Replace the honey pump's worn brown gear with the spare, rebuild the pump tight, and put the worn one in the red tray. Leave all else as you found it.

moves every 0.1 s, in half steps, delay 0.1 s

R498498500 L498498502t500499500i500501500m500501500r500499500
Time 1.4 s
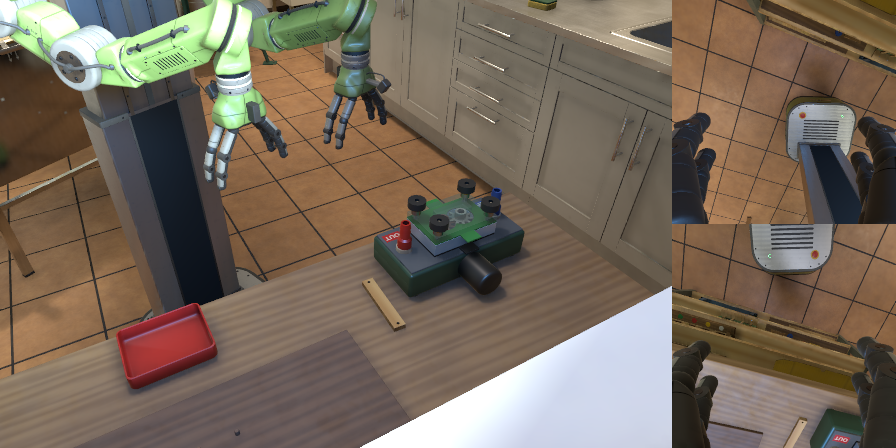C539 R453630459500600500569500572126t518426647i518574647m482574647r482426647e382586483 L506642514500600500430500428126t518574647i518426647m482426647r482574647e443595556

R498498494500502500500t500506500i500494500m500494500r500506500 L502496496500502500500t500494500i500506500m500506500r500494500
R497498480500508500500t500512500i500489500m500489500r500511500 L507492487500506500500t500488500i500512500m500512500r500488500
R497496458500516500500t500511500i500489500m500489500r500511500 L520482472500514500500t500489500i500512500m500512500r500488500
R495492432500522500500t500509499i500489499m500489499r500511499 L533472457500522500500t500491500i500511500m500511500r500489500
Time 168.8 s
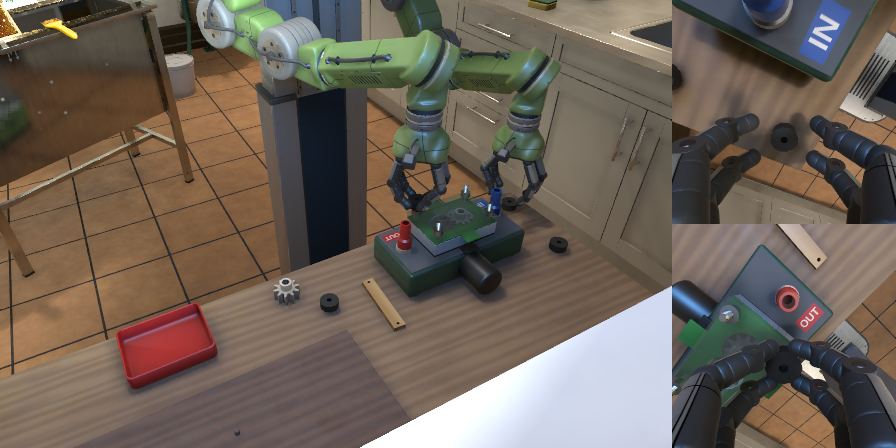C539 R532640441500600500401500516007t519489646i518512646m482513647r482487646e475587492 L585659473500600500422500563044t518530647i518470647m482470647r482530647e550610542

R500498504500392500500
R500498504500392500500r500503499
R498498504500394500500t499499500i500498499m500498499r500502499
R498498504500408500500t499497500i500501499m500500499r500500499
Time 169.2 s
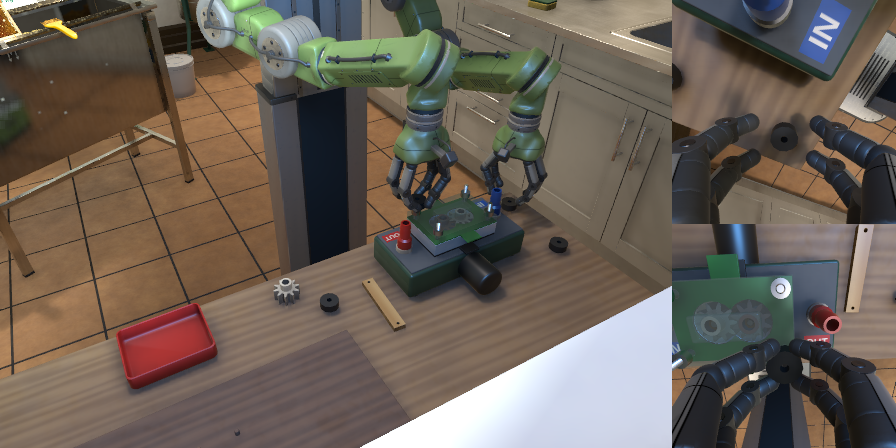C539 R532639441500600500420499440007t519490646i518513647m482514647r482487646e475587492 L585659474500600500422500563044t518530647i518470647m482470647r482530647e550610542

R500498504502430500500t499493501i500505500m500504500r500495500
R500498504502462500500t500490501i500508500m500507500r500492500
R498498502500486500500t500491501i500508501r500492501
R498498500t500495500i500507500m500506500
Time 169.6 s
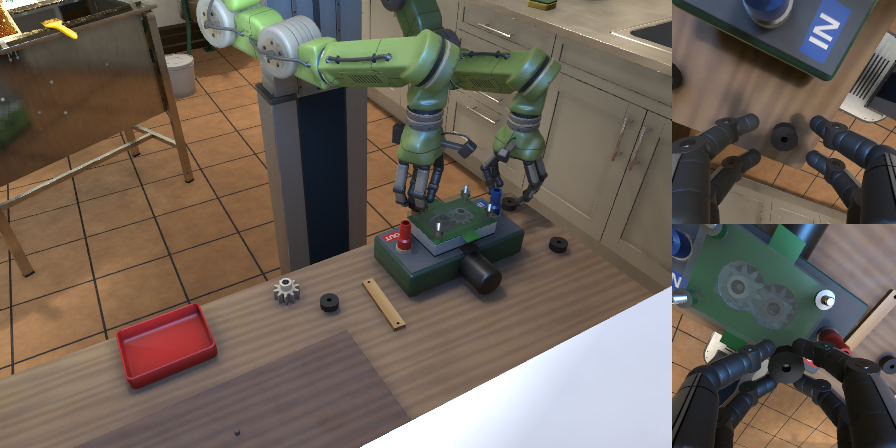C539 R532639441500600500453500412020t519482647i518518646m482518647r482482646e475587492 L585659474500600500422500563044t518530647i518470647m482470647r482530647e550610542

Rt500499500i500503500m500503500r500498500
Rm500501500
Ri500499500
R498500500m500499500
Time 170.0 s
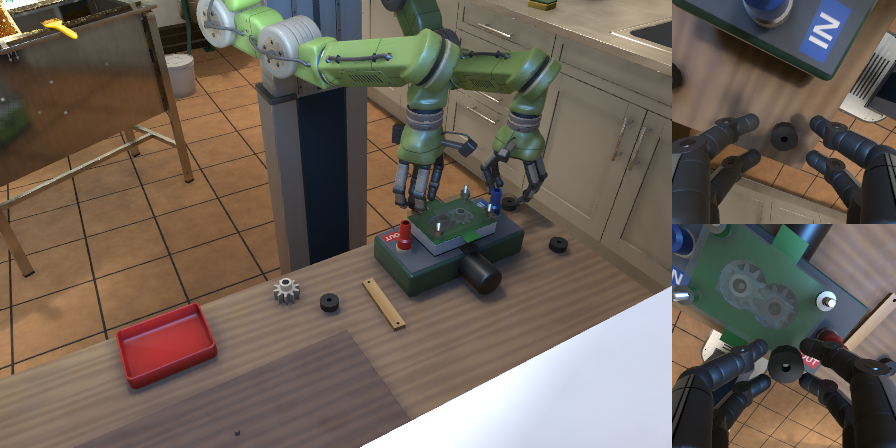C539 R532639441500600500453500412027t519479647i518522647m482522647r482479647e475587492 L585659474500600500422500563044t518530647i518470647m482470647r482530647e551610542

hold
hold
R498500502
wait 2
R498498500500528500500
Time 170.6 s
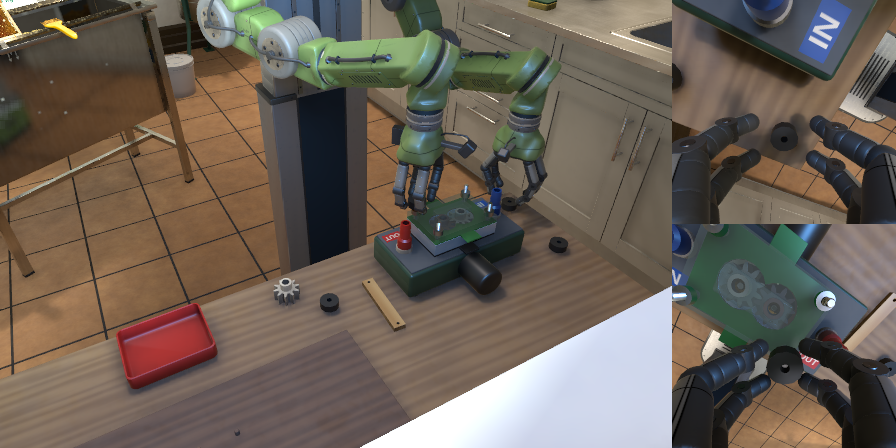C539 R532640441500600500453500412026t519479647i518521647m482521647r482479647e475587492 L585659474500600500422500563044t518530647i518470647m482470647r482530647e550610542

R498498500500558500500
R498498502498582500500
R498500502498598500500
R498500502500604498500
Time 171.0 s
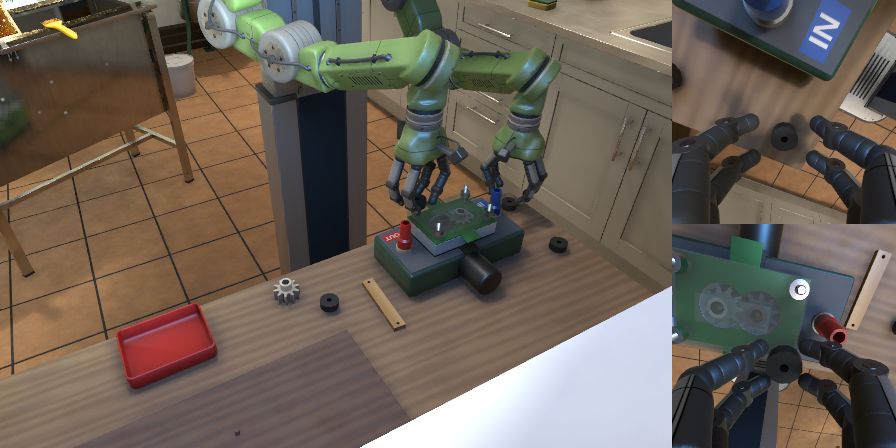C539 R532640441499600500413499451026t519479647i518521647m482521647r482479647e475590492 L585659474500600500422500563044t518530647i518470647m482470647r482530647e550610542

R498498502500606498500
R498500502500606500500
R500500502500608500500
R500498502500608500500
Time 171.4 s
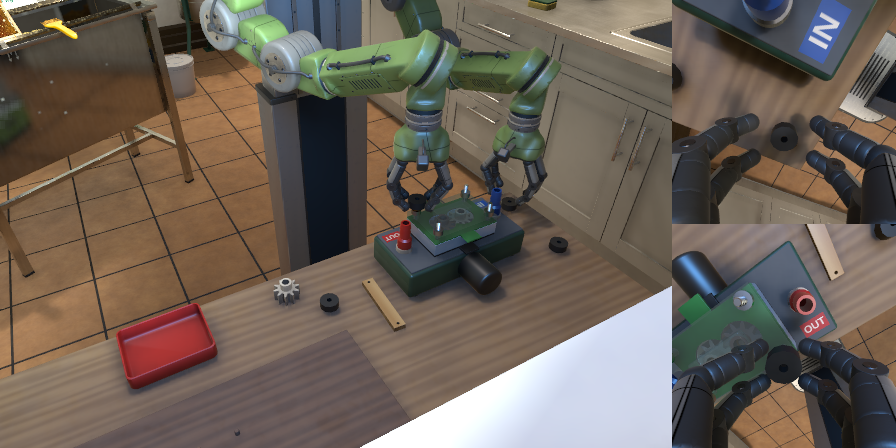C539 R532640441500600500404500529026t519479647i518521647m482521647r482479647e475595491 L585659474500600500422500563044t518530647i518470647m482470647r482530647e550610542

R498498502500606500500
R498500500500606500500e508528493 Le500498498
R498500500500608500500e506516496
R498498502500608500500
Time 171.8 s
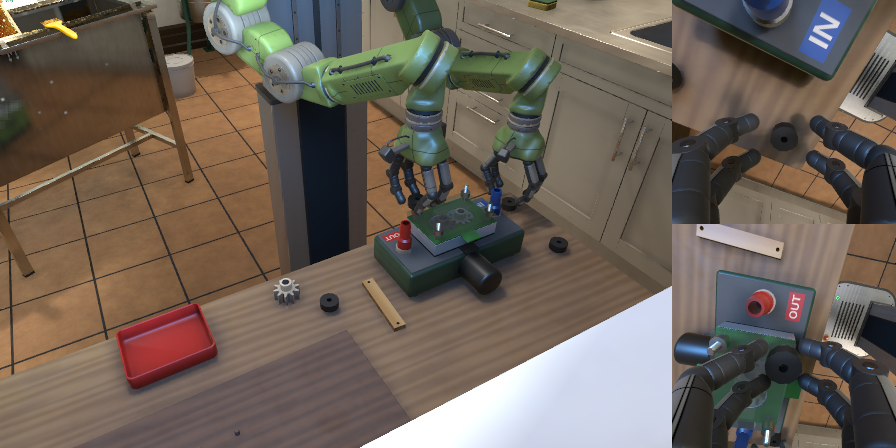C539 R532640441500600500454500589026t519479647i518521647m482521647r482479647e476599490 L585659474500600500422500563044t518530647i518470647m482470647r482530647e550610542

R498498502500606500500e502500500
R498500502500606500500e502498500
R498500502500608500500e502496500
R498500502498608500500e502500500
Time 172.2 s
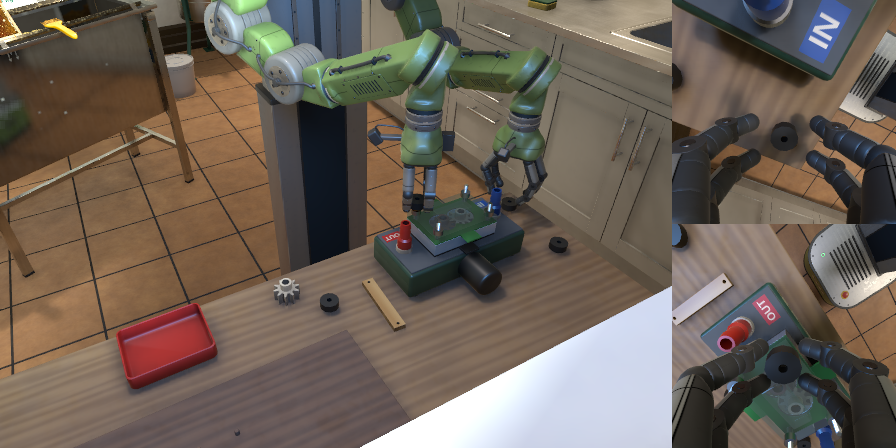C539 R532640441500600500532500595026t519479647i518521647m482521647r482479647e476599490 L585659474500600500422500563044t518530647i518470647m482470647r482530647e550609542

R500498500498608500500e502500498
R498500500500606500500e502500498
R498500502500606500500e502500498
R498498502500608498500e500500500
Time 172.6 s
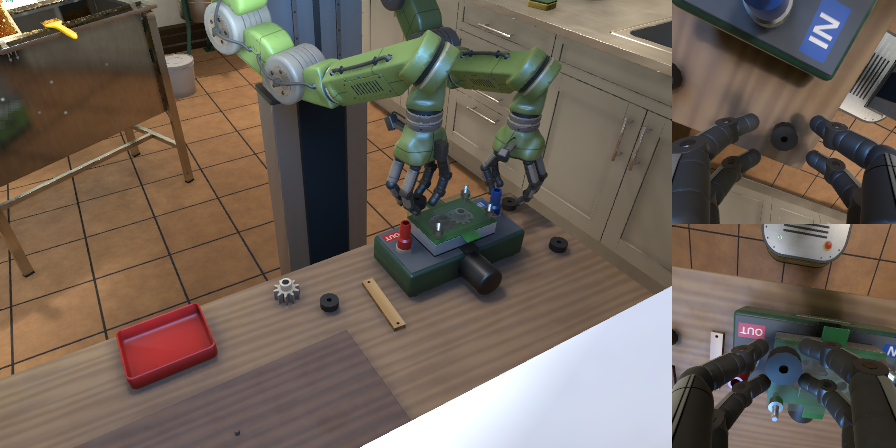C539 R532640441499600500590501543026t519479647i518521647m482521647r482479647e477599490 L585659474500600500422500563044t518530647i518470647m482470647r482530647e550609542

R500498502500608498500e500500500
R498500502500608500500e502500498
R498500502500606500500t500503500i500497500m500497500r500503500e502500500
R498498500498606500500t500506500i500495500m500495500r500505500e500500500
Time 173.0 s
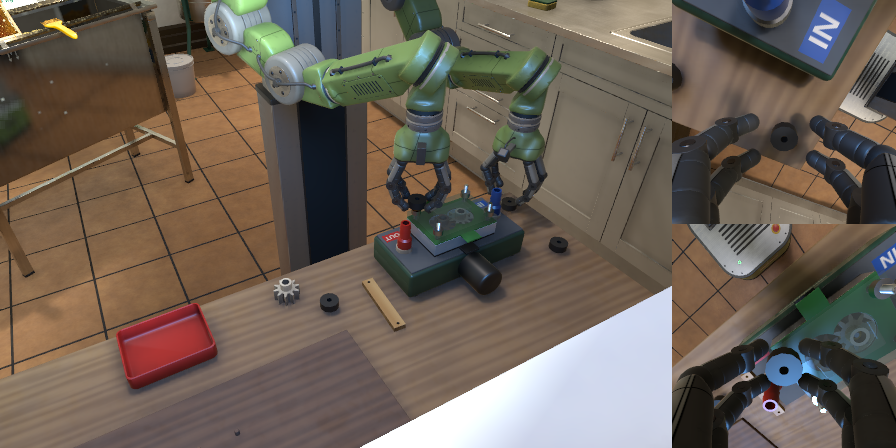C539 R532640441500600500594500465025t519480647i518521647m482521647r482479647e477599490 L585659474500600500422500563044t518530647i518470647m482470647r482530647e550609542

R498498500498604500500m500495500
R498498502500590498500t500505500i500495500m500495500r500505500e504506498
R498500502500570498500t500502499i500498499m500498499r500502499e502500500
R498500502500540500500t500505498i500493498m500493498r500507498
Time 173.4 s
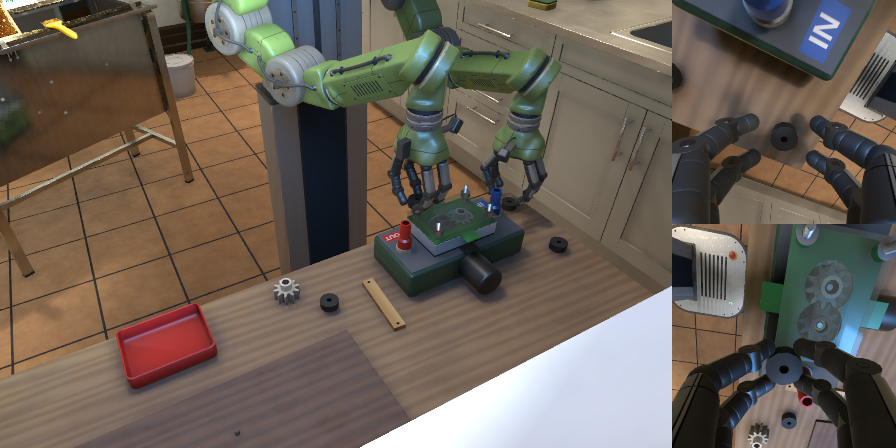C539 R532640441500600500552500414013t519486647i518515646m482515647r482485646e477600490 L585659474500600500422500563044t518530647i518470647m482470647r482530647e550609542

Rt500501500i500499500m500499500r500501500
Rt500504499i500495499m500494498r500505499
Rt500507498i500491497m500489496r500509497
R498500502500494500500t500509496i500488495m500486494r500512495
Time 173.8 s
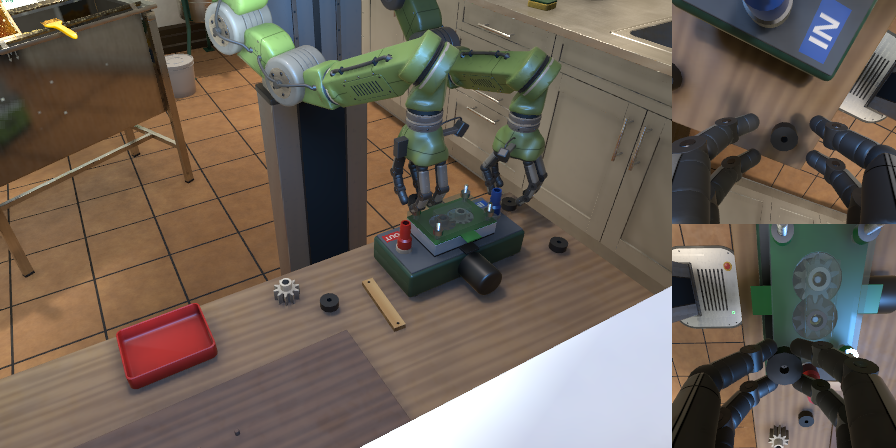C539 R532640441500600500547500412009t519488646i518513646m482514646r482487646e477600490 L585659474500600500422500563044t518530647i518470647m482470647r482530647e550609542

R498500502500472500500m500487495
R498498502500446500500i500490496
R498498502500420500500t499504499i500494498m500493498r500506498
R498498502500402500500
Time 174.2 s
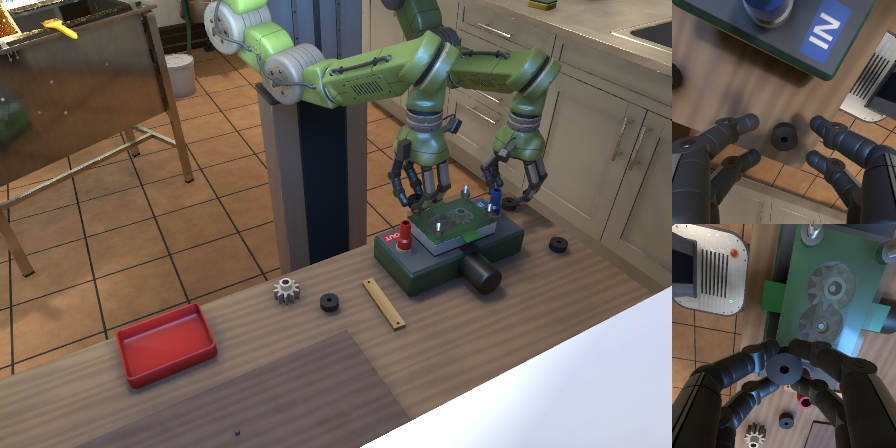C539 R532640441500600500576500435007t519489646i518512645m482513646r482488645e476598490 L585659474500600500422500563044t518530647i518470647m482470647r482530647e550609542

R498498502500396500500t499505498i500493497m500492497r500507497
R500498502500394500500t500506497i500491496m500490496r500509496
R500498502500392500500
R500498502500392500500i500492497
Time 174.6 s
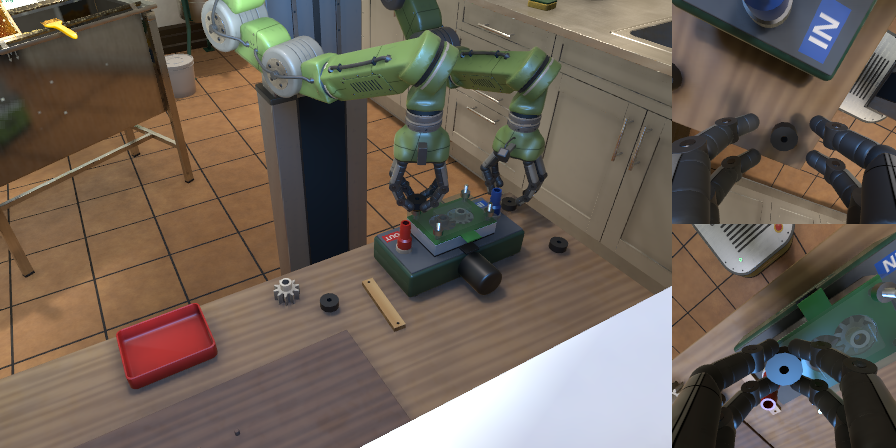C539 R532640441500600500600500508007t519489646i518512645m482512646r482488645e476595491 L585659474500600500422500563044t518530647i518470647m482470647r482530647e550609542

R498498502500392500500t499507497i500491496m500490496r500510496
R498498502500394500500r500511496e500492500
R500498502500394502500i500490496e502500498
R500498502500392502500
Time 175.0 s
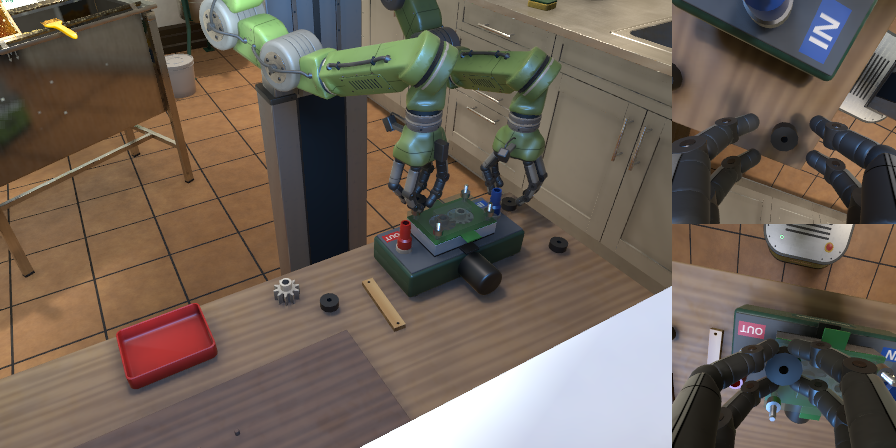C539 R532640441500600500564500577007t519489646i518511645m482512646r482488645e475593491 L585659474500600500423500563044t518530647i518470647m482470647r482530647e550609542

R498498502500392500500e502496498
R498498502502392500500e502504498
R500498502500392500500
R500498502500392500500e502500500 Le500498498
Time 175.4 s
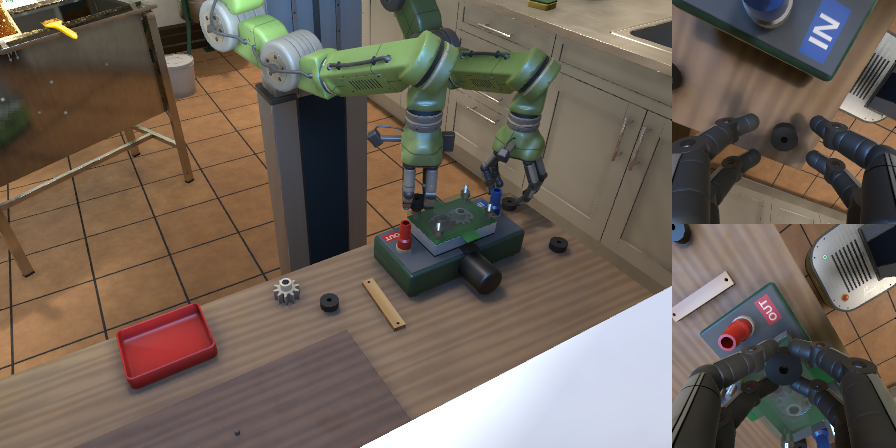C539 R532640441500600500488500599007t519489646i518512645m482512646r482488645e475593491 L585659474500600500422500563044t518530647i518470647m482470647r482530647e550610542

R498498502500392500500e502500498
R500498502500392500500e502500498
R500498502500392500500e502500500
R498498502500394500500e502500500
